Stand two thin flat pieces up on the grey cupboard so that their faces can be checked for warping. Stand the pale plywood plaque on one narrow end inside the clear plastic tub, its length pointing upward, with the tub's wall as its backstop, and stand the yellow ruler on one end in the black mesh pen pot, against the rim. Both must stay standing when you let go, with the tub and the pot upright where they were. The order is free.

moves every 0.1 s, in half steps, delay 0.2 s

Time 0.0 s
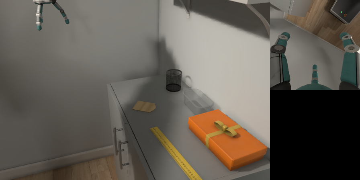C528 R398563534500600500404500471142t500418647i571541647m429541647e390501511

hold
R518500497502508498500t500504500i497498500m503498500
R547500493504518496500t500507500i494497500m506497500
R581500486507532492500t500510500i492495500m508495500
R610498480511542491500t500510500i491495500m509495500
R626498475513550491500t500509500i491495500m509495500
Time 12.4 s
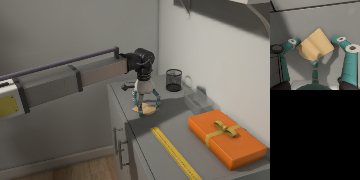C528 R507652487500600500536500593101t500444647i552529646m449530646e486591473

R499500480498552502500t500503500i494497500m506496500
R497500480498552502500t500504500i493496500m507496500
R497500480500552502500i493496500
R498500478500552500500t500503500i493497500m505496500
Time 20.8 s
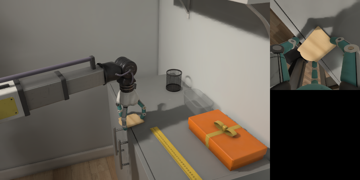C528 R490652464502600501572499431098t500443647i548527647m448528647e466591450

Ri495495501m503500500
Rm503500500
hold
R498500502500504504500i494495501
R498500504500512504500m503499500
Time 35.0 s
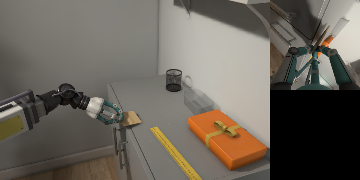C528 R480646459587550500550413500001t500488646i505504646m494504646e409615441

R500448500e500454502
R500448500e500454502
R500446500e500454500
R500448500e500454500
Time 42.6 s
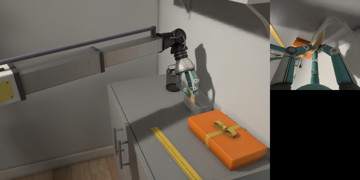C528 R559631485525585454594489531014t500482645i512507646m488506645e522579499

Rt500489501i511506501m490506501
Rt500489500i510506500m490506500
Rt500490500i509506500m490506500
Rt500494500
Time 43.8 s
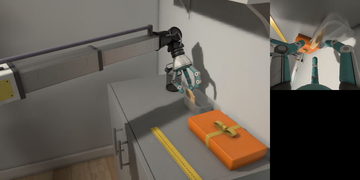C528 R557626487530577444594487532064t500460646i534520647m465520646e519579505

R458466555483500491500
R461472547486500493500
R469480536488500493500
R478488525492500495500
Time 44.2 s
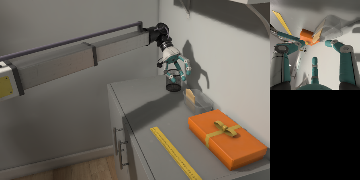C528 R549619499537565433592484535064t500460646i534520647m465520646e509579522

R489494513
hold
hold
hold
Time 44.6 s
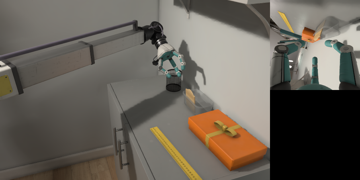C528 R545616503538560430592483536064t500460646i534520647m465520646e503579529

R514500475507500490500t500501500i498499500m502499500
R530502448515500479500t500505499i493496499m507497499
R544502415524500468500t500501500i498499500m502499500
R553502399533500462500i501501500m499501500
R552504391541502461500
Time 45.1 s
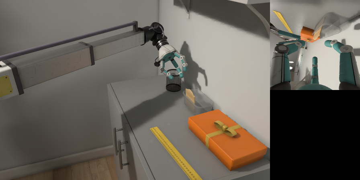C528 R548617498542561433590475534061t500461646i533519647m467519646e503579523

R541506397545502463500
R527508404548502467500
R514512409552502472500
R500514414556504478500
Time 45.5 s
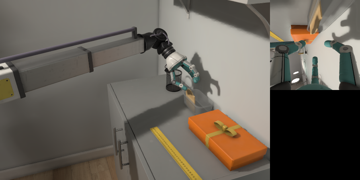C528 R559618477559563449580444522061t500461646i533519646m467519646e502579494

R484518419557506486500
R467522422557506494500
R451526422558508502500
R433530423555510510500
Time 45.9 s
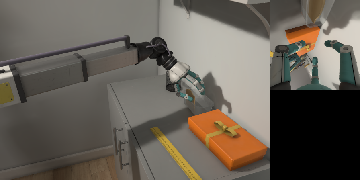C528 R559621460568568473569428494062t500461646i533520646m466520646e496579464

R417532426553512518500
R407530427546514523500
R405526431538514527500
R412522440530512526500
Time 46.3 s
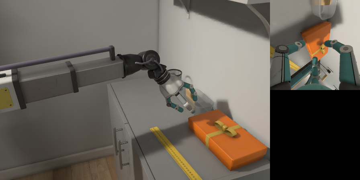C528 R546627445563578498571441462062t500461646i533520646m466520646e484579436

R423520451522510524500
R441516462515510517500
R458510475509508513500
R479506486505504508500
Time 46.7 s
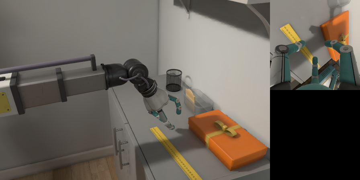C528 R527632433549586512575465444062t500461646i533520646m466520646e473579417

R494502496
hold
hold
hold
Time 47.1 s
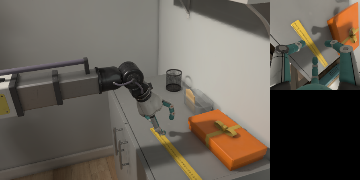C528 R521633429544589515575473439062t500461646i533520646m466520646e470579413

R500510500e498512500
R500526500e498526500
R500538500e498538500
R500538500e498538500
R500524500e498526500
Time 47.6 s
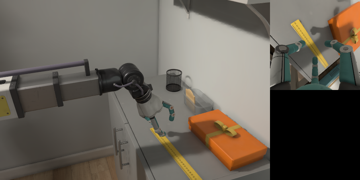C528 R522637429544589515575473440062t500461646i533520646m466520646e470583413

hold
hold
hold
hold
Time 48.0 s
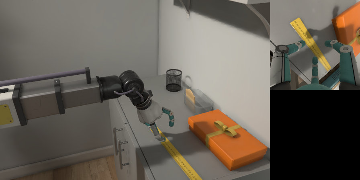C528 R522641429544589515575473440062t500461646i533520646m466520646e470586413

R502510500497500510500
R504520500492500522500
R510528501488500535500
R510528501485500543500
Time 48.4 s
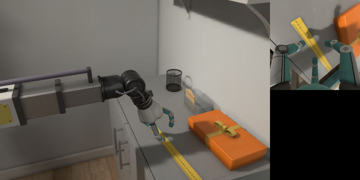C528 R521642429540591513576475440062t500461646i533520646m466520646e472586413

R510522501487502543500
R506514500489502537500
R504506500490500527500
R504502500493500520500
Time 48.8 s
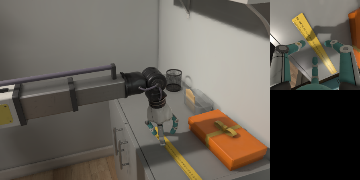C528 R523647429513599504580492441062t500461646i533520646m466520646e489586419

R502500502497500512500
hold
hold
hold
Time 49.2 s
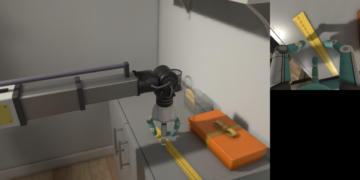C528 R523648429500600501581500441062t500461646i533520646m466520646e499587422

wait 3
R500502500
R500504500
R500506500
R500506500
R500508500
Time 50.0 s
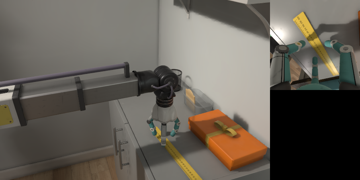C528 R523649429500600501581500441062t500461646i533520646m466520646e499587422

R500508500
R500510500
R500510500
R500510500
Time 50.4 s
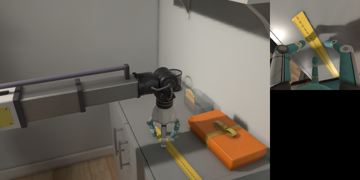C528 R523650429500600501581500441062t500461646i533520646m466520646e499589422

R500508500
R500508500
R500508500
R500498500e500498500
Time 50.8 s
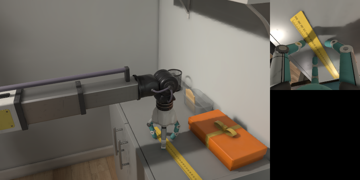C528 R523652429500600501581500441062t500461646i533520646m466520646e499591422

Rm499500502
hold
R498500500
hold
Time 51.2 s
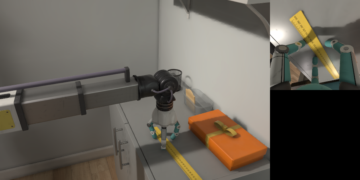C528 R523652429500600500581500441062t500461646i534520646m466520646e499591422

Rt500502500i499499500m502499500
Rt500505500i496497500m504497500
Rt500508500i493495500m508495500
Rt500504500i496498500m508495500
Rt500504500i496498500m504497500
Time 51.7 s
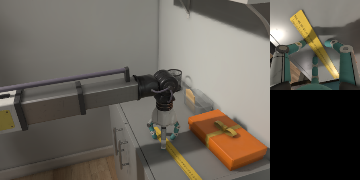C528 R523652429500600500581500441060t500463646i533519646m467519646e499591422

Rt500504500i496498500m504498500
Rt500502499i497498499m503498499
Rt500504499i494497498m506496498
Rt500504499i495497498m506496498
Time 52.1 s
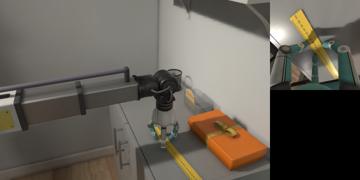C528 R523652429500600500581500441046t500470646i526515646m473516646e499591422

Rm504498499
hold
Ri498499500
R498500498500498500500
